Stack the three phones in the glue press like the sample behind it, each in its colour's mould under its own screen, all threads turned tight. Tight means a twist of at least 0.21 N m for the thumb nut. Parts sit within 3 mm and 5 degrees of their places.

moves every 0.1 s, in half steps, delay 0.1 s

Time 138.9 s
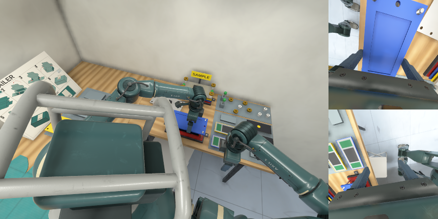C551 R568664317500600500468500405080e610610256 L542680375500600500532500595107e469609364

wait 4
L498500499502502501500
L498502499
L498504499
L500506500
L500506500
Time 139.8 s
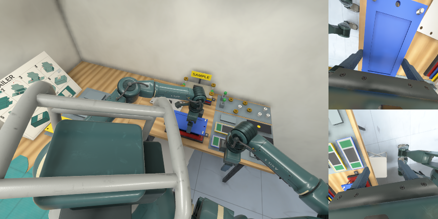C551 R568664317500600500468500405080e610610256 L542680375500600501533499594107e469609364

L500508500
hold
hold
hold
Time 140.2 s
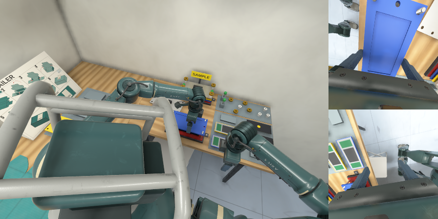C551 R568664317500600500468500405080e610610256 L542681375501600500533499594107e468609364

L499504502
R502500501 L499504502503498504500
hold
L499506502503500504500
hold
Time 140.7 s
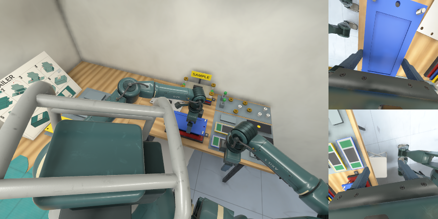C551 R569664317500600500468500405080e610610256 L542681375500600501533499594107e469610364

L501500498500500500500
hold
L500500500500498500500
hold
L497500501500500500500
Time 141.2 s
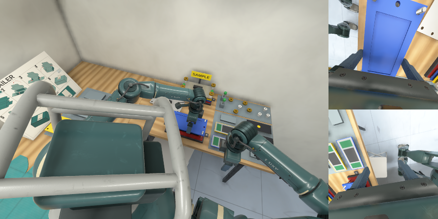C551 R569664317500600500468500405080e610610256 L542682375499600501533499594107e469610364

hold
L500500500
hold
L500502500
hold
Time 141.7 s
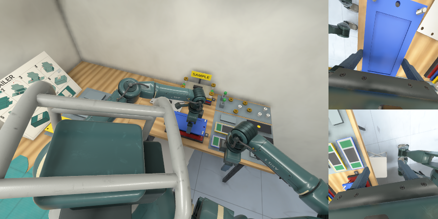C551 R569664317500600500468500405080e610610256 L542682375499600501533499595107e469610364

hold
L500500500
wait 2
L500512500
L501526498
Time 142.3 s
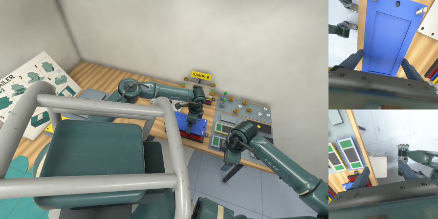C551 R569664317500600500468500405080e610610256 L542682375499600501533499595107e469610364

L501536498
L500534500e508514497
L500526500e508510497
L500514500e503508499
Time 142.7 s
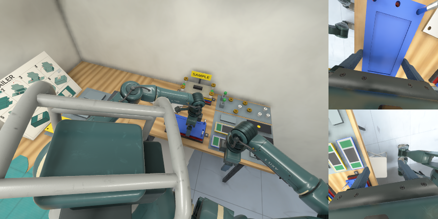C551 R569664317500600500468500405080e610610256 L542689375499600501533499594107e470613364

L500506500e500504500
hold
L499502502500500500500
hold
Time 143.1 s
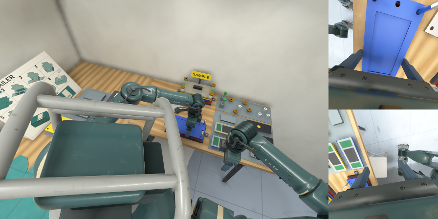C551 R569664317500600500468500405080e610611256 L542691375500600501533499595107e470614364

hold
L500502500500500500510
hold
hold
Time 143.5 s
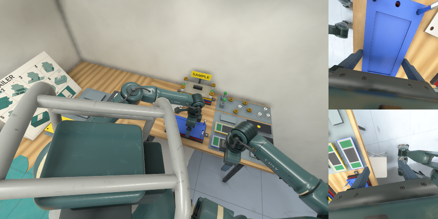C551 R569664317500600500468500405080e610611256 L542691375499600501533500595110e470615364

hold
R509514518 L497476501
R517530541 L493452501
R526546563 L480438503500502500500
R532556577499498502500 L464440504
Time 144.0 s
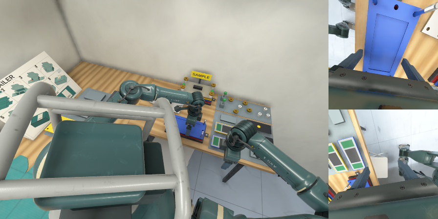C551 R570667321500600500468500405080e610612258 L541686375500600501533499595110e469612364

R535562584e489516564 L437440508500504500500
R534562586e485514564 L416444510500504500500
R534560583500500500500 L404450511500504500500e402452524
R534556578 L398458510497506501500
